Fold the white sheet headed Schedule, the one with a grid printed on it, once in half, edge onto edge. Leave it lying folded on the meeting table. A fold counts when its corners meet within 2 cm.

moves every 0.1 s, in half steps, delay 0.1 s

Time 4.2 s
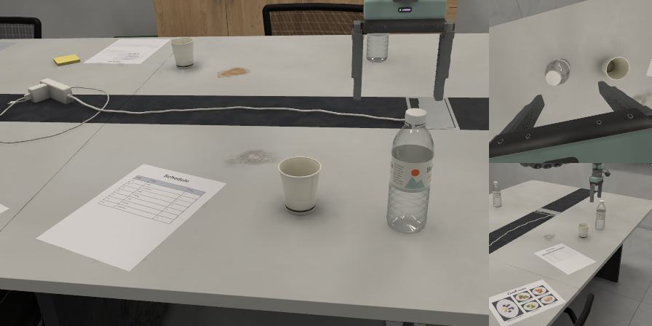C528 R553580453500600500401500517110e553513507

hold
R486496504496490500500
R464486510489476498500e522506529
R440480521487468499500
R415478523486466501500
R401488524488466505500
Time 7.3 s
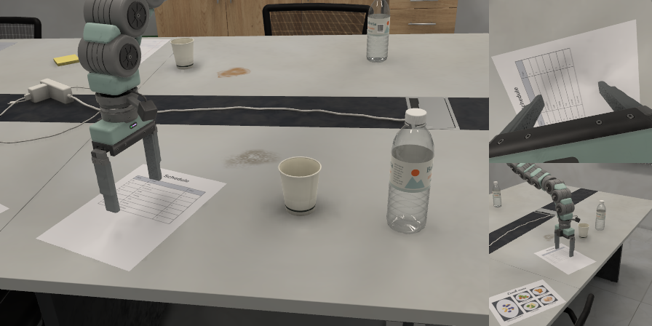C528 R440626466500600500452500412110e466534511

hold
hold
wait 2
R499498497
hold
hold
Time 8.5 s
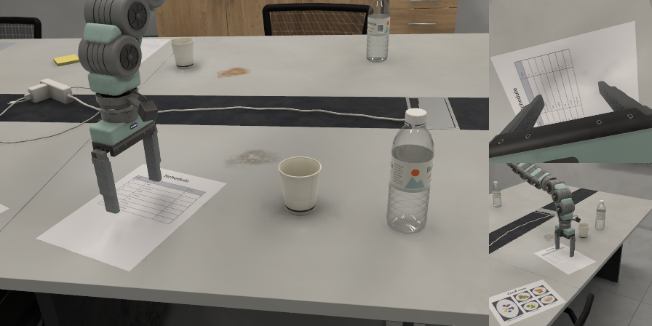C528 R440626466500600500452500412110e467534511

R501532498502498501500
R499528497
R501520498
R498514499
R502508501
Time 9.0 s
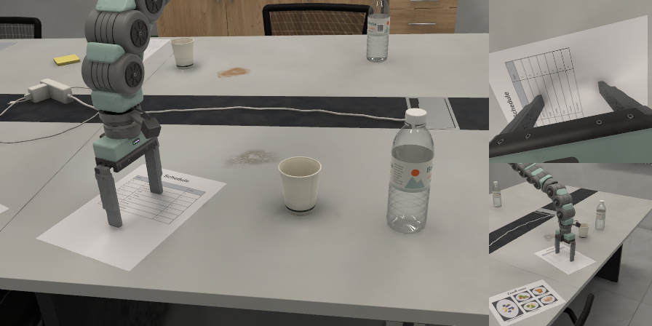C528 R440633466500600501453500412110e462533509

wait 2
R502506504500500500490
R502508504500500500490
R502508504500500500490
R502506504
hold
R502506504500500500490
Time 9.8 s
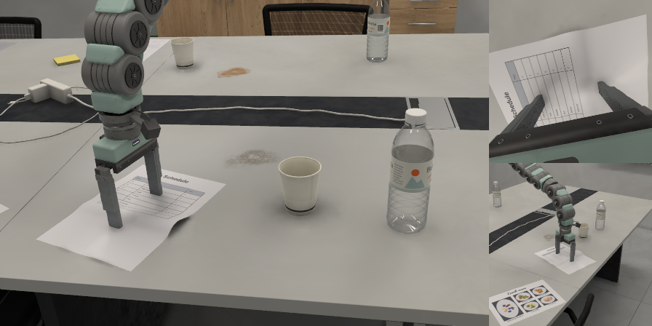C528 R440633465500600500453500412108e462533509

R502506504500500500490
R502506504500500500490
R502506504500500500490
R502506504500500500490
R502506504500500500490
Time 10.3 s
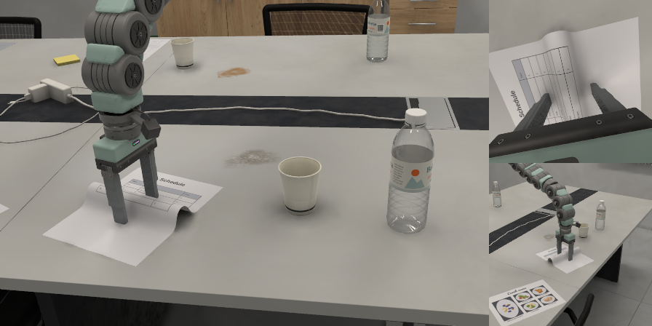C528 R440633465500600500453500412080e462533509

R502506504500500500490
R502506504500500500490
R502506504500500500490
R502506504500500500490
R503506502500500500490
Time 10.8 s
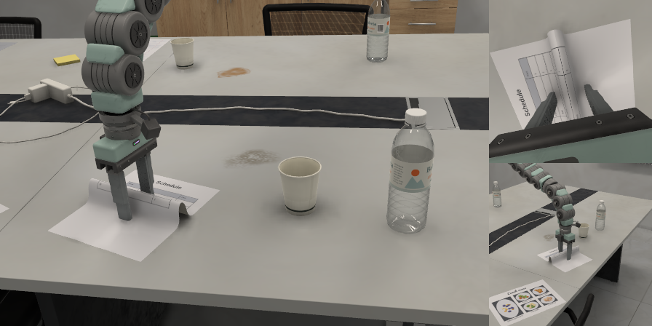C528 R440633465500600500453500412057e462533509

R503506502500500500490
R503506502500500500490
R502506504
R502506504500500500490
R502506504500500500490
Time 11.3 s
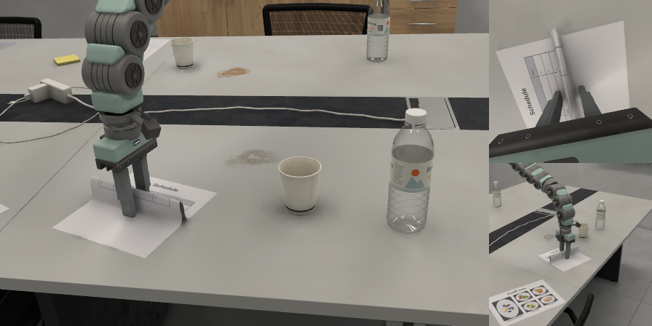C528 R440633465500600500453500412034e462533509

R502504504500500500490
R502498504500500500490
R502490501500500500490
R500476500500500500490
R498464499
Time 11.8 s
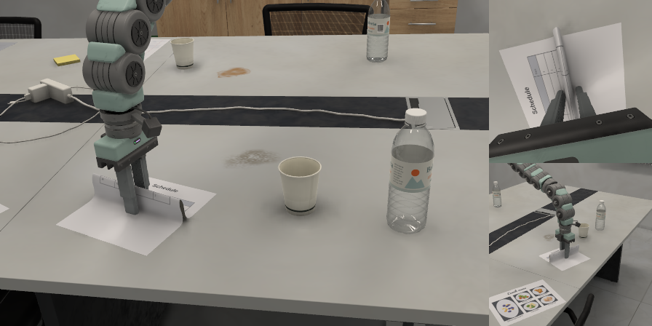C528 R441632466500600500453500412024e463534510

R500456500500500500491
R500448500502500501493
R498442496496498502493
R498438492490498506493
R497438489481500510500
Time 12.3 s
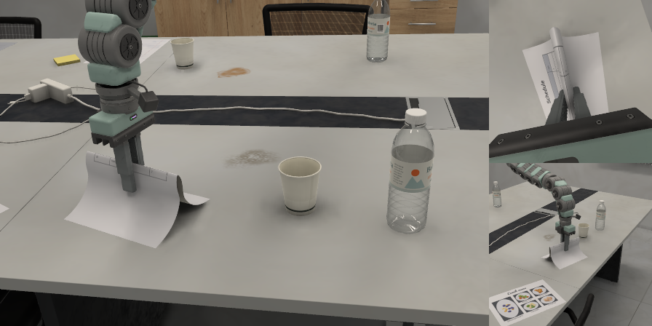C528 R440620465499600498453498412014e470532511

R495442488476500514500
R494454490472500516495
R493466489471500518500
R494480494479500513500
R496492500491500508500
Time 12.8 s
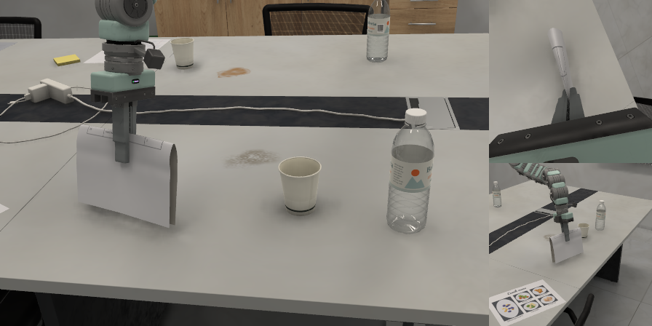C528 R439606462488596476455473415002e491534515

hold
hold
hold
hold
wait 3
R499502497487500506500e525532517
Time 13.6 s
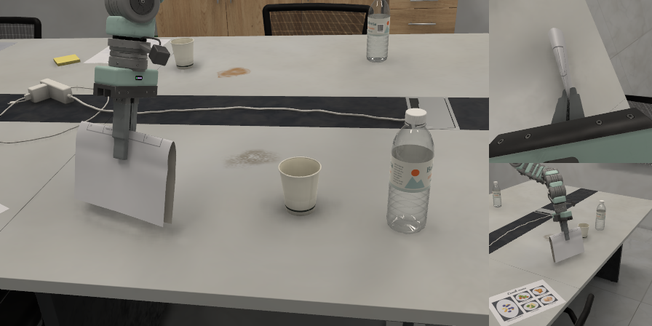C528 R439605462484595472456468416002e495534515

R499504497471500514500
R503514506468500519500
R506528510469500517500
R508538514472500516500
R509544521475502516500
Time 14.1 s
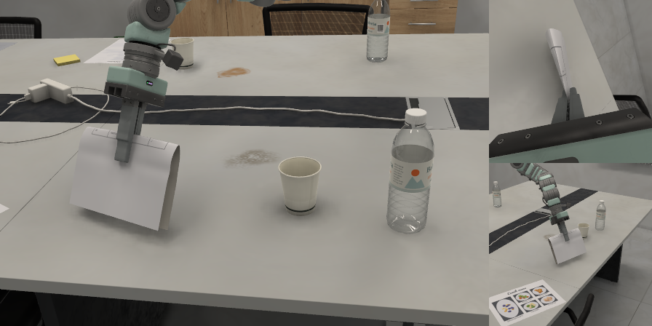C528 R439607462477586455460450424002e506544523

R513550526479502513500
R513554526482502511500
R513550526487500506500
R513542521493500505500
R511532518496500502500
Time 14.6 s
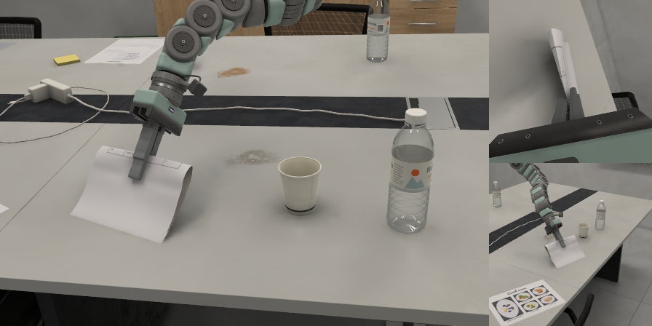C528 R441619468467573440466432436002e516557536

R506520510
R500510507
hold
R500500500
hold
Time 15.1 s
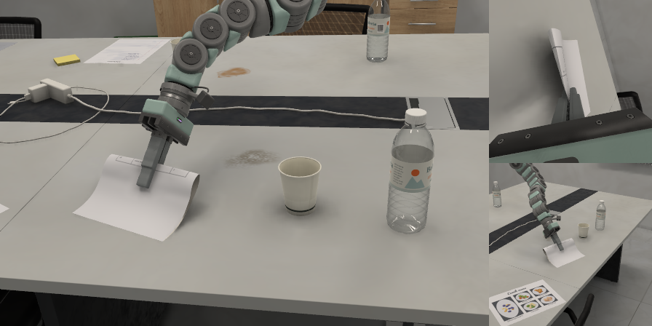C528 R443625471466571438467429437002e517561540

hold
R502498501500500500540e503494495
R501496503500500500540
R501496505501500498540
R504494509504500498540
R507490511508500498540
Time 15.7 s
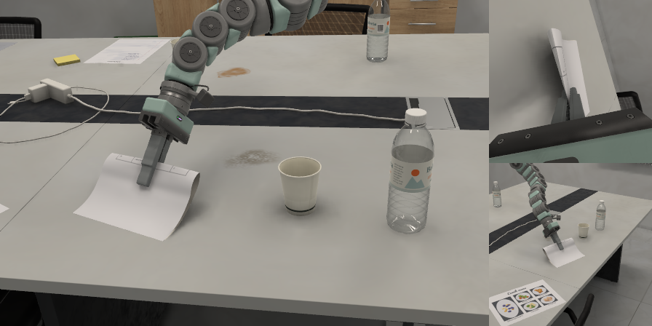C528 R444625472467571438467430437007e518560539

R510488515512500495540
R515486522518500489540
R517482531522502485540
R515478534525510480540
R517480531526522471540
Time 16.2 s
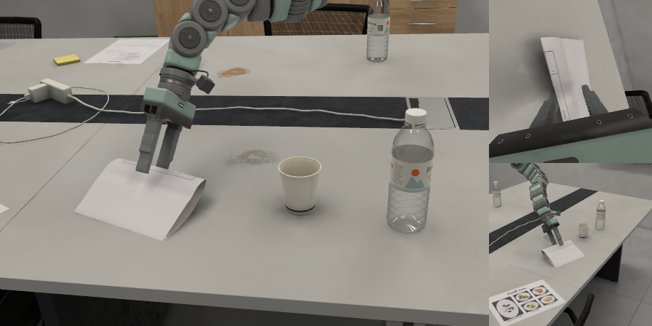C528 R447621477472581448462441429052e519553536

R515482527525544461540e468460456
R514486524524566454540
R508490518522584455500
R505496512521594456500
R500502507521600464500e436486463
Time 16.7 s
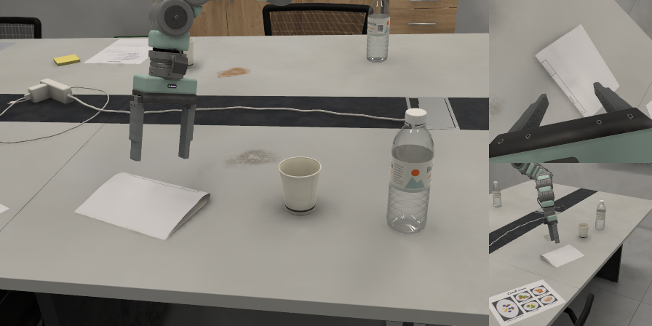C528 R451617484486596476417475449097e511542524

R500508504520600470500
R499514502516592479500
R498516499512578486500
R499516497509558492500
R499516497505542496500
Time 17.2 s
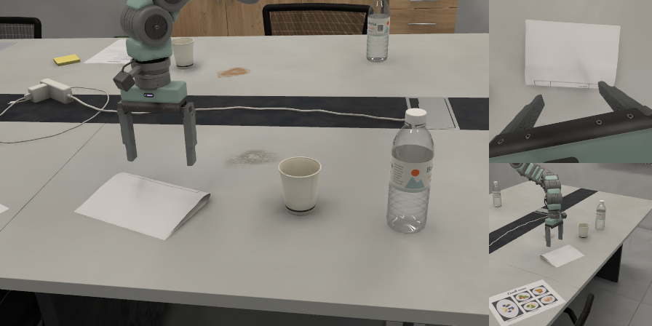C528 R451619484498600498404499528110e497540517

R499510497501524498500
hold
hold
R500500500
hold
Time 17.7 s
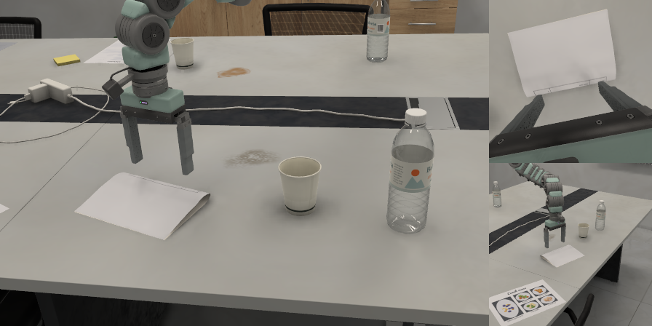C528 R451621484500600500412500547110e494540517

hold
R498518499
R498536499
R497544501
R501542498
R503534499
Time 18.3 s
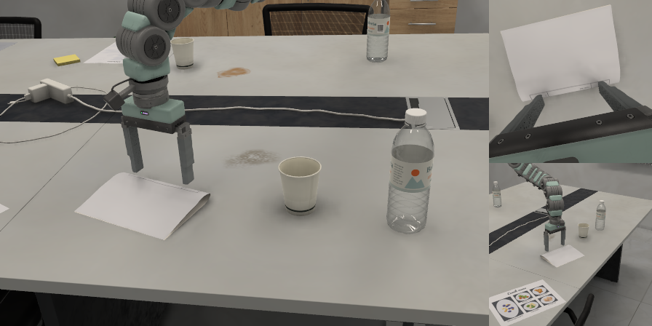C528 R450628484500600500412500547110e492544518

R501524498
R500516500
R499510502
hold
R501508503
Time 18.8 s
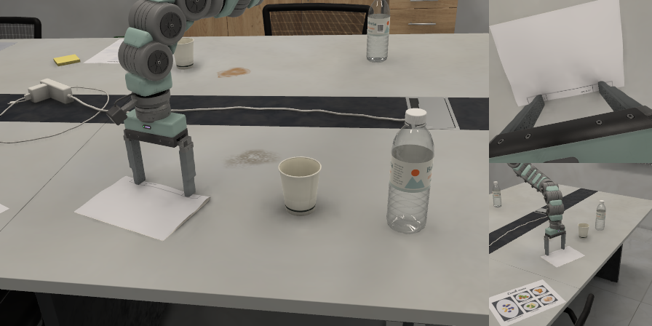C528 R450633484500600500412500547110e490546520

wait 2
R502488504501500498500
R502466504
R502440501e519468488
R504426505e525458484
R509430512e529460486
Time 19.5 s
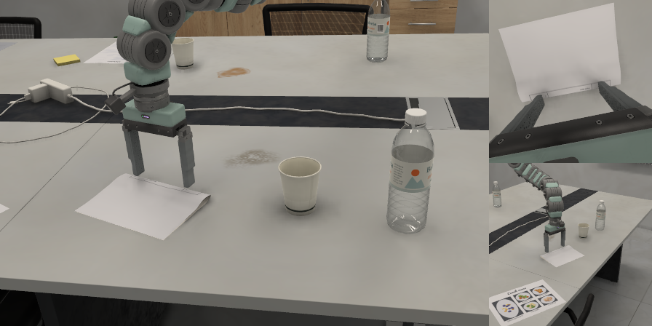C528 R450626484500600500412500547110e493543518

R509440517
R511458518
R507474516
R506490510
hold
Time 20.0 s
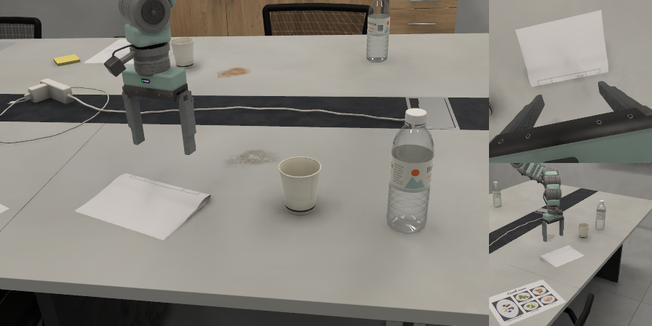C528 R452613487500600499412501547110e499536516

hold
hold
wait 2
R501500503
hold
hold
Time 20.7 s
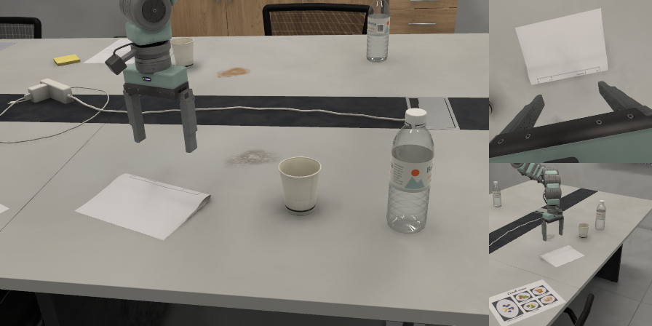C528 R453612488501600500412500547110e499536516

hold
hold
hold
hold
hold
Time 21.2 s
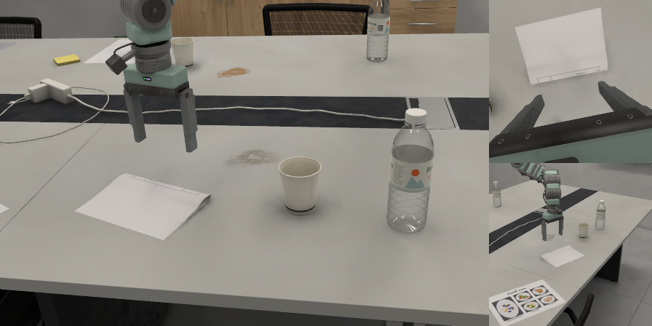C528 R453612488501600500412500547110e499536516

hold
hold
hold
hold
hold
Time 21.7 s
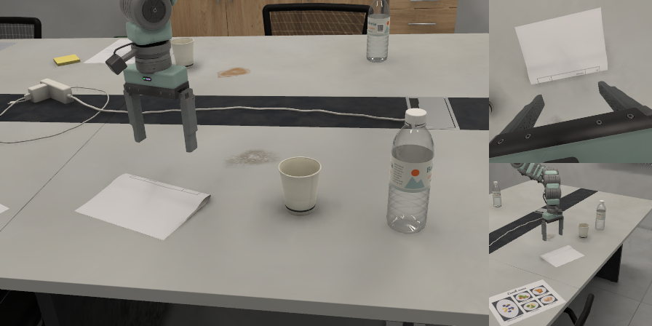C528 R453612488501600500412500547110e499536516

done
